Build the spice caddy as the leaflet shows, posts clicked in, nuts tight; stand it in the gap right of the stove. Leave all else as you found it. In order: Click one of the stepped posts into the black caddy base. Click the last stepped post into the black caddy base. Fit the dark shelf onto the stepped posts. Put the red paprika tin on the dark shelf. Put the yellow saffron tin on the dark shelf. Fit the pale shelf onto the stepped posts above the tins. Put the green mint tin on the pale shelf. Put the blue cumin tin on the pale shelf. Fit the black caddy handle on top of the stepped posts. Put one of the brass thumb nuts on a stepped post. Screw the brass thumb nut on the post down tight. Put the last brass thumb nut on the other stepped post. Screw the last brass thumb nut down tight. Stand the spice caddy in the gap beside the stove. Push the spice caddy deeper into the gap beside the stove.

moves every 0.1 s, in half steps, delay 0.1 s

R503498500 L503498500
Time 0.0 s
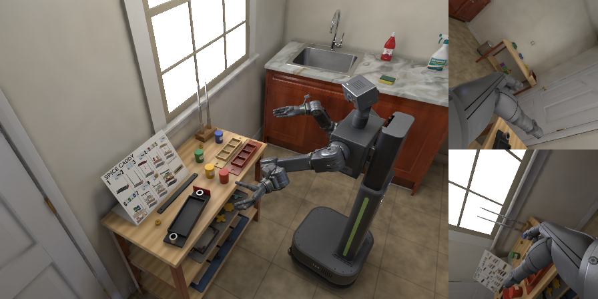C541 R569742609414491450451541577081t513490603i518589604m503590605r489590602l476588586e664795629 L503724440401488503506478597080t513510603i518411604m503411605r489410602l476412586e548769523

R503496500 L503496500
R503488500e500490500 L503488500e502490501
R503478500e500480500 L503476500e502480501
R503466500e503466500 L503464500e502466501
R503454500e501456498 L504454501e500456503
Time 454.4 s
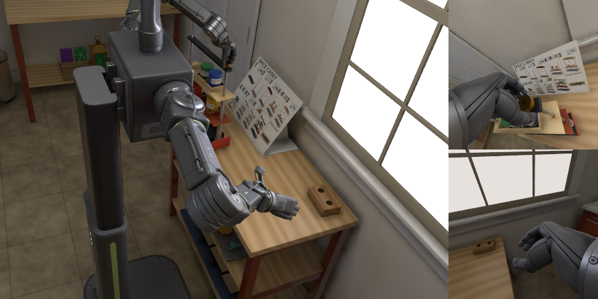C539 R576736476519571568596500473024t513521604i518558606m503558605r489558603l477560591e518663398 L529707630500600500447500415037t512486605i518436606m503436605r489436602l477434592e450641641

L498498500500478500500
hold
hold
L496500498500496500500
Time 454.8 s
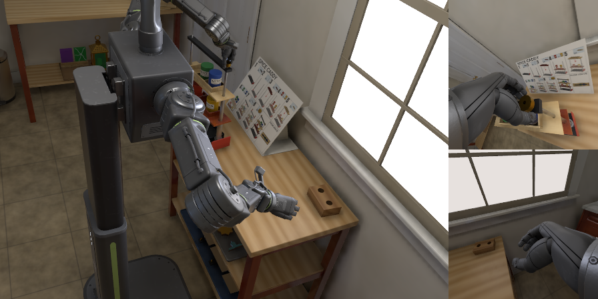C539 R576736476519571568596500473024t513521604i518558606m503558605r489558603l477560591e518663398 L529706630500600500456500410037t512486605i518436606m503436605r489436602l477434592e453639641

hold
hold
Lt500497500i500503500m501501501r500501500
Lt500494500i500507500m501505501r500505500l500506500
Lt500494500m500505500l500509500
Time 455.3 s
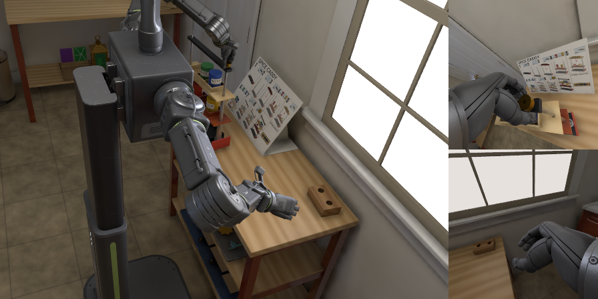C539 R576736476519571568596500473024t513521604i518558606m503558605r489558603l477560591e518663398 L529707630500600500456500410036t512485605i518436606m503436605r489436602l477434592e453639641

Lt500495500i500506500m500506500r500505500l500503500
L498498500t500498499i500503499m500502499r500506500l500504500
Lt501489497i500507498m500503499r500507500l500505500
Lt502480494i500511496m500504498
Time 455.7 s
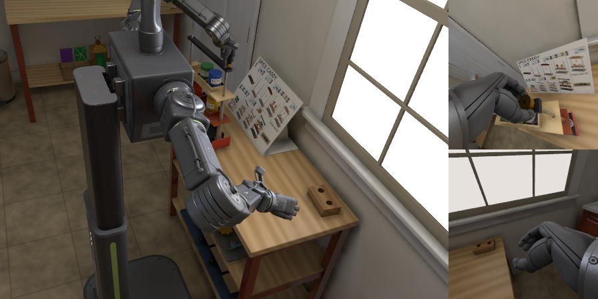C539 R576736476519571568596500473024t513521604i518558606m503558605r489558603l477560591e518663398 L529707630500600500456500410026t512481605i518442606m503442605r489444602l477441592e453639641

Lt502477492i499513496m500505498
Li499513496
L498498500500510500500t503478493i499514496m500505498r500501500l500502500
L498498500500520500500t503480494e480504502
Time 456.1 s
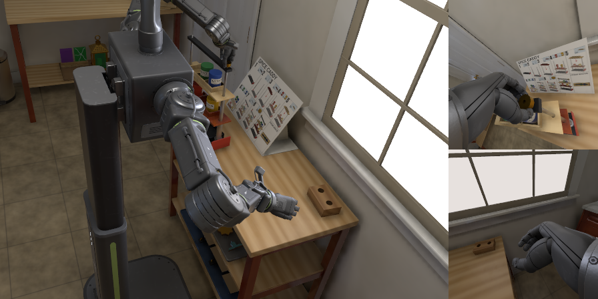C539 R576736476519571568596500473024t513521604i518558606m503558605r489558603l477560591e518663398 L529707629500600500456500410022t512478604i518442605m503443605r489448602l477445592e453639641

L498498500500522500500t503486496i499511497m500504499
hold
Lm501503499
Lt501485496
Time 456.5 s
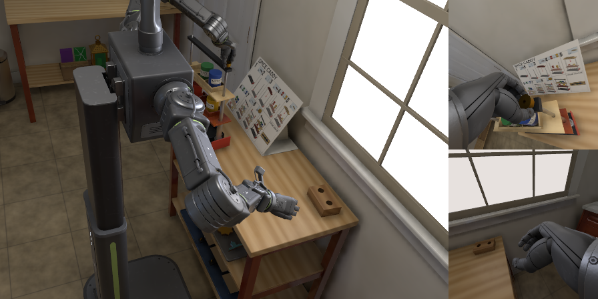C539 R576736476519571568596500473024t513521604i518558606m503558605r489558603l477560591e518663398 L529707630500600500448500415023t513479604i517442605m503444605r489448602l477447592e450640641

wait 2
L498498500t500491498i500507499m500502500
Lt500498500i500501500m500501500
Lt500501500i500499500m500499500r500499500l500499500
Lt500501500i500498500m500498500r500498500l500498500
Lt500501500i500498500m500497500r500497500l500497500
Lt500502500i500497500m500497500r500497500l500497500
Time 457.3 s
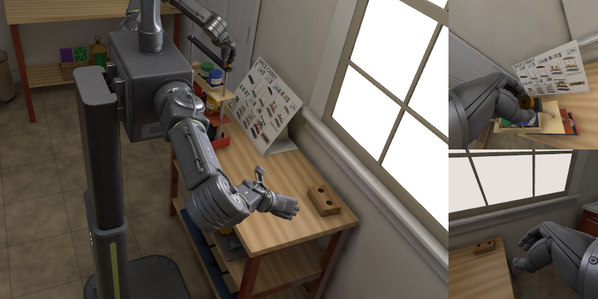C539 R576736476519571568596500473024t513521604i518558606m503558605r489558603l477560591e518663398 L529706630500600500447500415027t513481604i517440606m503442605r489447602l477446592e450640641

Lt500506500i500496500m500495500r500491500l500492500
Lt500504500r500490500l500490500
hold
hold
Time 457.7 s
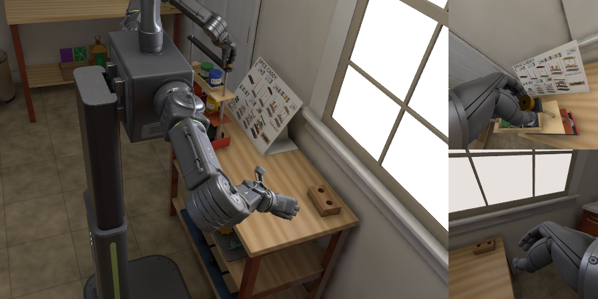C539 R576736476519571568596500473024t513521604i518558606m503558605r489558603l477560591e518663398 L529706630500600500447500415036t513485604i517436606m503437605r489438602l477436592e450640641

L498498500500496498500m500499500
L498498498500484498500
L496500498500478500500
L498500498500482500500
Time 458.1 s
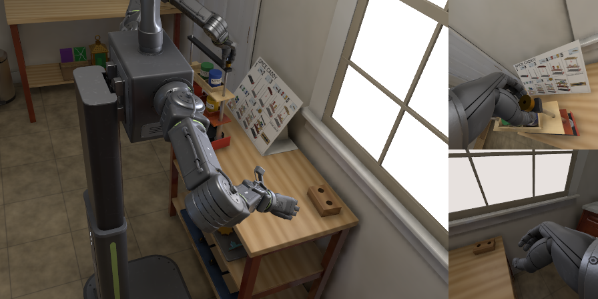C539 R576736476519571568596500473024t513521604i518558606m503558605r489558603l477560591e518663398 L529706630501600500451500413037t513486604i517436606m503436605r489436602l477434592e451640641

hold
L498498500
hold
hold
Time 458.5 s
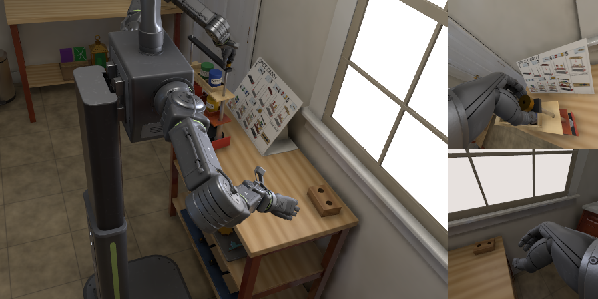C539 R576736476519571568596500473024t513521604i518558606m503558605r489558603l477560591e518663398 L529706630501600500456500410037t513486604i517436606m503436605r489436602l477434592e453639641

hold
hold
L498500500500498500500
L498500500500488500500
L498500500500480500500e526482492
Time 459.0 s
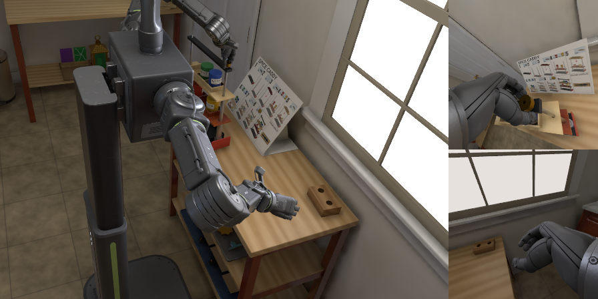C539 R576736476519571568596500473024t513521604i518558606m503558605r489558603l477560591e518663398 L529707630500600500458500409037t513486604i517436606m503436605r489436602l477434592e454639641

L498498498500480500500
hold
hold
hold
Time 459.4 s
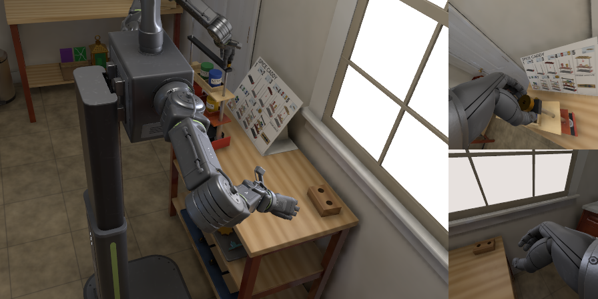C539 R576736476519571568596500473024t513521604i518558606m503558605r489558603l477560591e518663398 L529706629500600500466500406037t513486604i517436606m503436605r489436602l477434592e457636640

hold
Lt500497500i501504500m500502500r500502500l500501500
Lt500495500i501506500m500505500r500505500l500506500
L498500500t500495500i500506500l500508500
Lt500495500i500505500m500505500r500505500l500503500
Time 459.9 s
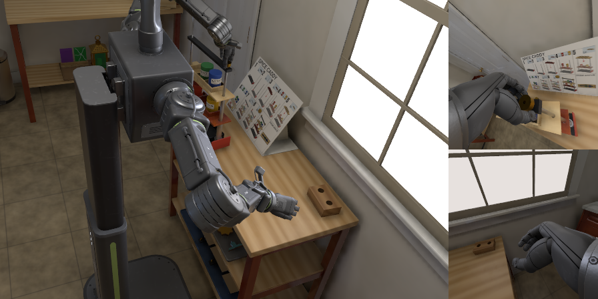C539 R576736476519571568596500473024t513521604i518558606m503558605r489558603l477560591e518663398 L529706630500600500466500406030t513483604i518440606m503439605r489439602l477438592e457636640

Lt500496500i500501500m500505500r500504500l500503500
Lt499500500i500502499m500499500r500504500l500503500
Lt500493498i500506498m500500499r500505500l500505500
Lt501486496i499510498m500502499
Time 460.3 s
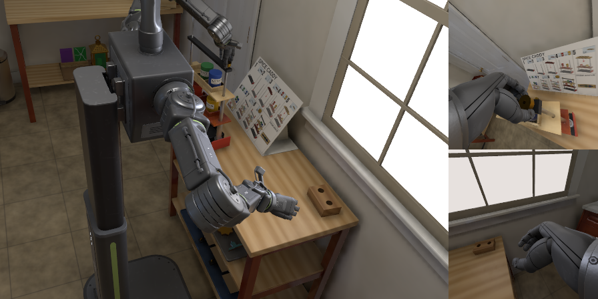C539 R576736476519571568596500473024t513521604i518558606m503558605r489558603l477560591e518663398 L529706630500600500466500406026t513481605i518442605m503442605r489444602l477443592e457636640

L496498500500502500500t501484496i499511498m500504499
L496498500500514500500t501484495i499511497r500502500l500502499
L496498500500530500500t501484495i500513496m500504499
L496498500500554500500t501483495r500502500l500502500
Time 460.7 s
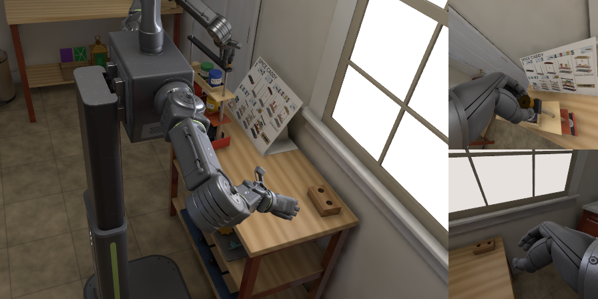C539 R576736475519571568596500473024t513521604i518558606m503558605r489558603l477560591e518663398 L529706629500600500462500407023t513478604i518443606m503443605r489448602l477446592e456637640

L496498500500576500500m500504499e416570517
L496498500500600500500t501482495e398606515
L496500500500618498500t502481494i499514496m501505499
L496498502500630498500t503479493i498515495m501506498e406592497
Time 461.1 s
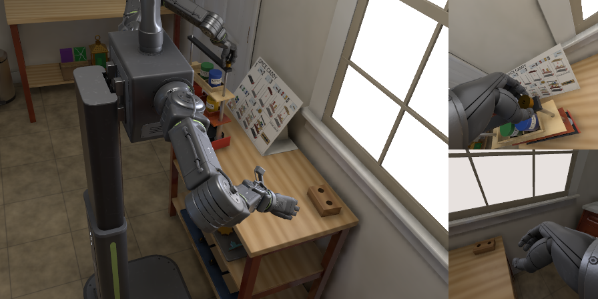C539 R576736476519571568596500473024t513521604i518558606m503558605r489558603l477560591e518663398 L529707629499600499426499433022t512478604i519443606m503443605r489449602l477448592e444646642

L496498502500634498500i498516495
L496498502500634496500t502479493
L498498502498634496500
L498498502498634496500t501480494i500516496
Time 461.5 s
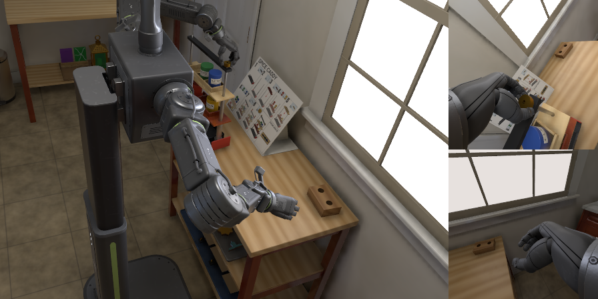C539 R576736476519571568596500473024t513521604i518558606m503558605r489558603l477560591e517663398 L528707629498600500400498503022t514478604i517442606m503443605r489449602l477448592e432658642

L498498502498636496500t501482494i500514496
L498498502496636498500t500483495i499515496
L500498500496636498500t500485495i499514496m500506498
L500498498496626498500e602472505
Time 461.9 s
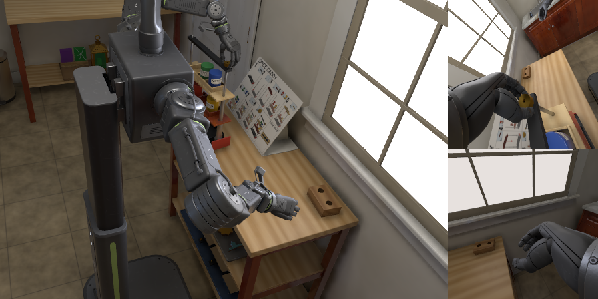C539 R576736475519571568596500473024t513521604i518558606m503558605r489558603l477560591e517663398 L528707630499600501430499572022t514477604i518441606m503442605r489449602l477448592e439656643

L498498498496608500500t500486496i499515496
L498498498498572500500m501505498
Li499514496
L498498498500514500500t500487497i500513497m501504499
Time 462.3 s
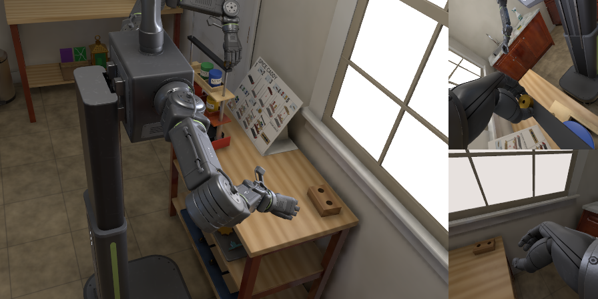C539 R576736476519571568596500473024t513521604i518558606m503558605r489558603l477560591e518663398 L529707630500600499479501598023t513478604i518442606m503443605r489449602l477448592e454652644

L496498500t500488497i500511497
Lt500490497i499510497m500503499
Lt501490498i499509498
L498498500500496500500t501495499i500505499m500502499
L498498500500488500500t500499500i501500500m501500500
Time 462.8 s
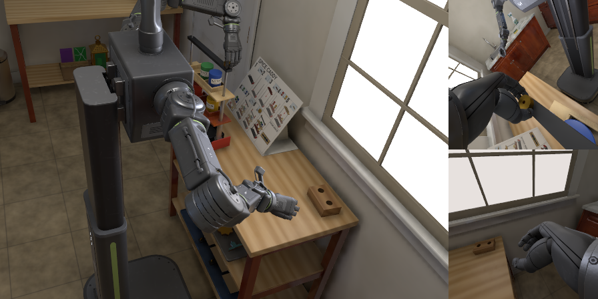C539 R576736476519571568596500473024t513521604i518558606m503558605r489558603l477560591e518663398 L529707630500600499482501598023t512479604i518443606m503443605r489449602l477448592e455652644

L498498500500470500500t500501500i500499500m500499500r500499500l500499500
L496498500500444500500t500501500i500499500m500498500r500498500l500498500
L496498500500414500500t500502500i500498500m500498500r500497500l500497500
L496498500500390500500t500503500i500498500m500497500r500496500l500496500
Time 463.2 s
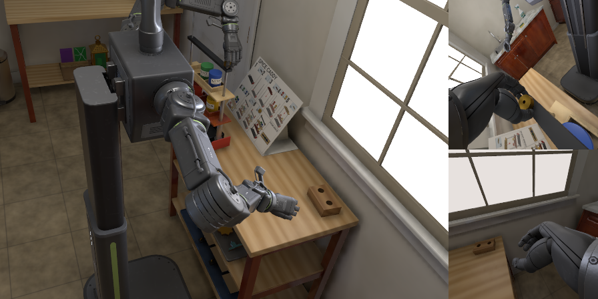C539 R576736476519571568596500473024t513521604i518558606m503558605r489558603l477560591e518663398 L529706630499600499468500595026t512480604i519441606m504441605r489448602l477447592e452653644

L496498498500374498500t500506500i499494499m500494500r500489500l500490500
L498498498500368498500i499496499r500489500l500489500
L500498496500364496500t500503500m500497500
L500496496500364496500m500501500
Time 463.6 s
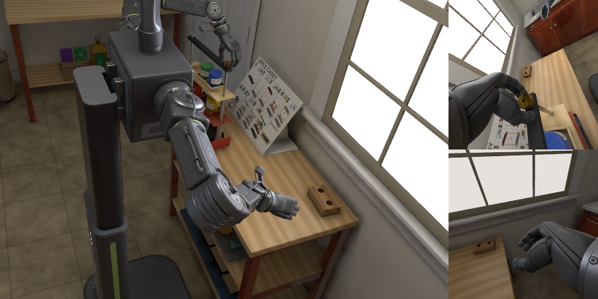C539 R576736476519571568596500473024t513521604i518558606m503558605r489558603l477560591e518663398 L528707630498600501416498554036t512485604i518436605m504436605r489439602l477437592e437657643

L500496496500362496500i500501500m500501500
L502494498500362496500
L502494498500368494500
L502496500502380494500e566466509
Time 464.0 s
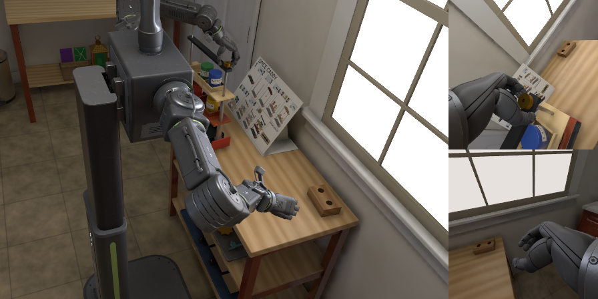C539 R576736476519571568596500473024t513521604i518558606m503558605r489558603l477560591e518663398 L528707630498600500402498480037t512486604i518436605m504436605r489435602l477434592e433659642

L500496500502408496500
L500496502502444498500l499500500
hold
hold
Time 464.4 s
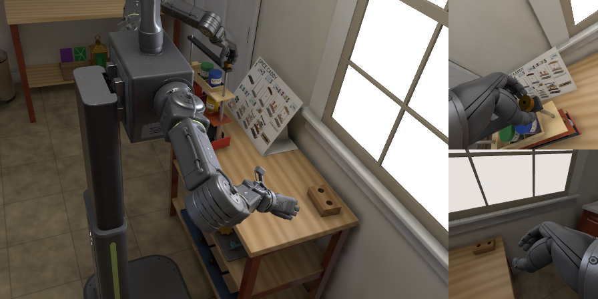C539 R576736476519571568596500473024t513521604i518558606m503558605r489558603l477560591e518663398 L529706630501600500428500430037t512486604i518436605m504436605r489435602l477434592e441654643

hold
hold
Lt501497500i500502500m500502500r500502500l500502500
L498500500t501495500i500505500m500504500r500505500l500504500
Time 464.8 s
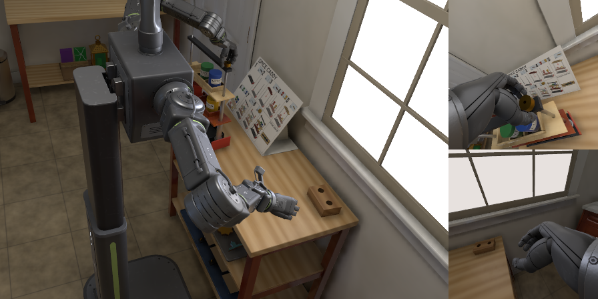C539 R576736476519571568596500473024t513521604i518558606m503558605r489558603l477560591e518663398 L529706630501600500431501428037t512486604i518436605m504436605r489435602l477434592e442654643

Lt500495500m500504500l500504500
Lt500495500i500504500m500504500r500505500l500504500
Lt500496500i500504500m500504500r500505500l500505500
Lt500501500i500502500m500502500l500505500
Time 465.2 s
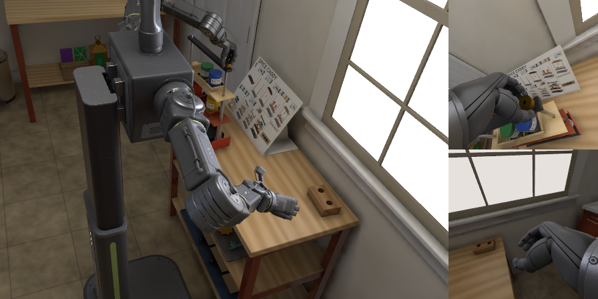C539 R576736476519571568596500473024t513521604i518558606m503558605r489558603l477560591e518663398 L529706630501600500431500428028t513481605i518441605m504440605r489440602l477438592e442654643

Lt501492498i500504499r500503500l500504500
Lt501483495i499508498m500502499
L498498500500502500500t502476492i499512496m500504498
L498498500500514500500t502478493
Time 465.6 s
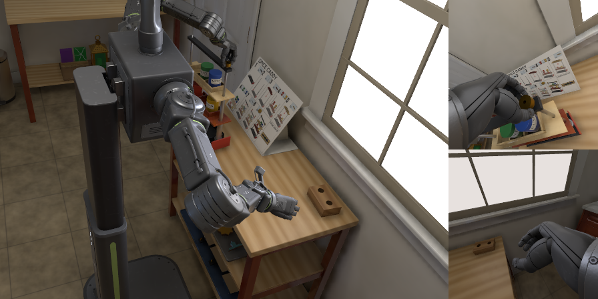C539 R576736476519571568596500473024t513521604i518558606m503558605r489558603l477560591e518663398 L529706630501600500431500428023t513479604i518442605m504443605r489445602l477443592e442654643

L498500500500530500500t502478493i500514496m500505499r500502500l500502500
L498500500500552500500
L496500500500572500500
L496500500500594500500
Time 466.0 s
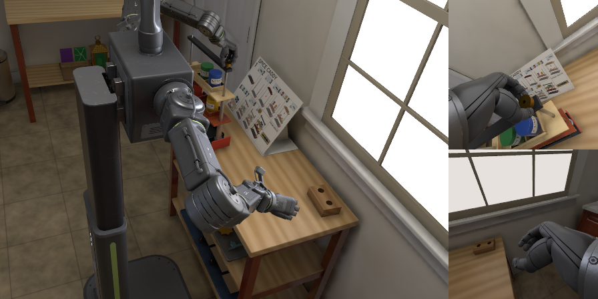C539 R576736476519571568596500473024t513521604i518558606m503558605r489558603l477560591e518663398 L529707629500600500415500447022t513477604i518442605m503443605r489447602l477445592e437656643

L496500500500610500500
L498500500500620498500
L498500500498624498500
L498500500498626496500
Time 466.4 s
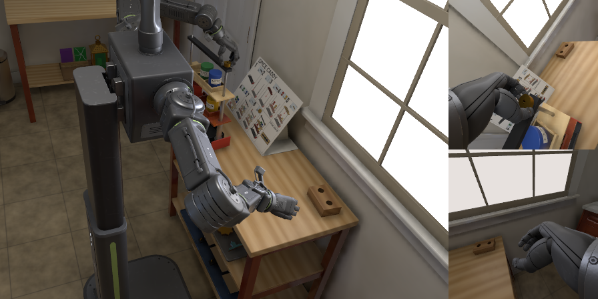C539 R576736476519571568596500473024t513521604i518558606m503558605r489558603l477560591e518663398 L528707630499600500400499501022t513477604i519442605m503443605r489447602l477445592e432659642

L498498500498628498500e548478509
L498500500498628498500
L498498500498626498500
L498498498498616498500
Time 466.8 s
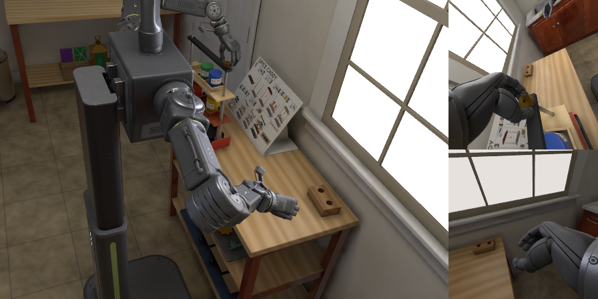C539 R576736476519571568596500473024t513521604i518558606m503558605r489558603l477560591e518663398 L528707630499600501426499567022t513477604i519441605m503443605r489447602l477445592e438657643

L496498498498602500500e584480503
L496498498498568500500
L496500498498536500500
hold
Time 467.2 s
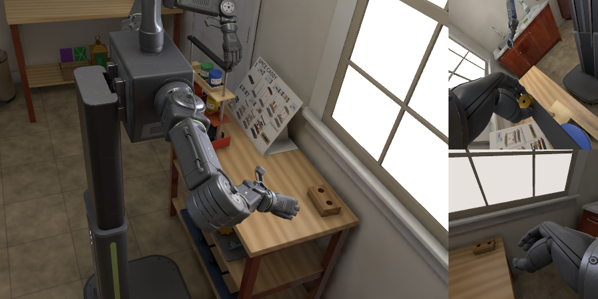C539 R576736476519571568596500473024t513521604i518558606m503558605r489558603l477560591e518663398 L529707630500600499471501596022t513477604i519441605m503443605r489447602l477445592e452653644

hold
hold
Lt502480494i498515496m501506498
L498498498500496500500t501490497i499508498m500503499
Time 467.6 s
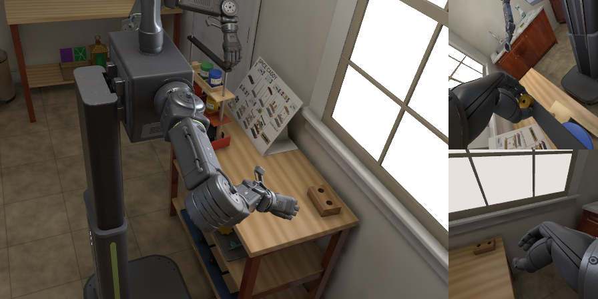C539 R576736476519571568596500473024t513521604i518558606m503558605r489558603l477560591e517663398 L528707630500600499472501596022t512477604i518441605m503443605r489447602l477445592e452653644

L498498500500488500500t500499500i501500500m499500500
L498500500502470500500t500501500i501499500m500499500r500499500l500499500
L496500500502446500500i500498500m500498500r500498500l500498500
L496500498500420500500t501501500i500498500m501498500r500497500l500497500
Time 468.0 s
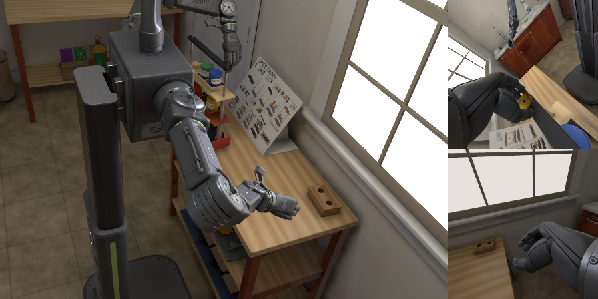C539 R576736476519571568596500473024t513521604i518558606m503558605r489558603l477560591e518663398 L529707630500600500463500593025t512479604i519440605m503441605r489446602l477445592e451654644

L496498500500396500500t501502500i500497500m500497500r500496500l500496500
L498498500500380498500t501507500i500495500m500494500r500491500l500491500
L498498498500374498500t500506500i499498500r500492500l500491500
L498496496498370496500m500498500
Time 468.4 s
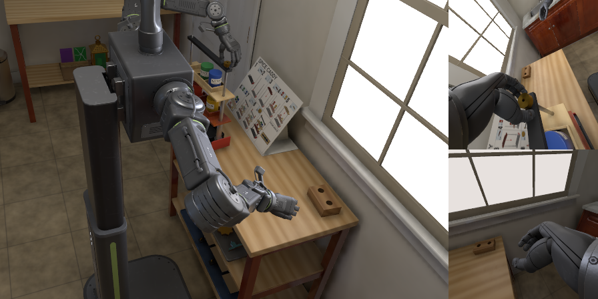C539 R576736476519571568596500473024t513521604i518558606m503558605r489558603l477560591e518663398 L528707630499600501417498556034t513483604i519436605m503436605r489439602l477438592e439657643

L500496496498370496500
L502494496500370496500r500499500
L502496498500370496500e522484502
L502496500502374496500
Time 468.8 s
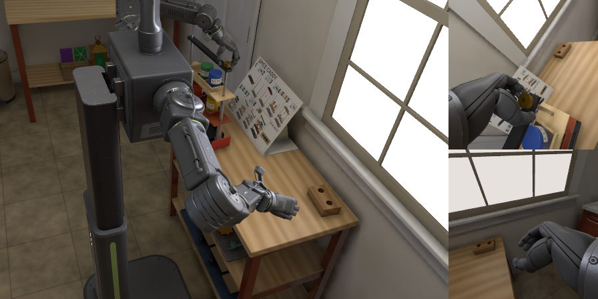C539 R576736476519571568596500473024t513521604i518558606m503558605r489558603l477560591e518663398 L528707630498600500401498486037t512485604i518436605m503435605r489436602l477434592e432659642

L502496500502386496500
L500496502502412496500
L500496502502448498500
hold
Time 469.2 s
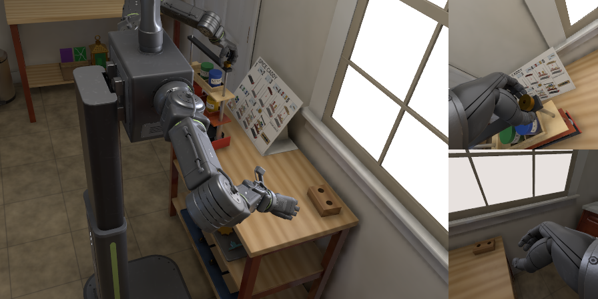C539 R576736476519571568596500473024t513521604i518558606m503558605r489558603l477560591e518663398 L529707630501600500426500433037t512486604i518436605m503436605r489436602l477433592e440655643

hold
hold
hold
Lt500497500i500503500m500503500r500503500l500501500
